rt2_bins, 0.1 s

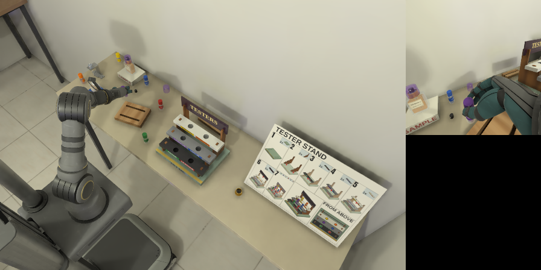R 508 296 139, 56 54 -63, 70 -72 0, 15, tips 11 26 105, 19 53 104, 4 53 103. Base. Camera 0 -592 1171, 44 36 -83, 64 -77 0

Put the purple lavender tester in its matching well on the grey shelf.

0 127 110 134 129 128 116 254 128 128 128 128 128 128 128 128 128 128 128 128
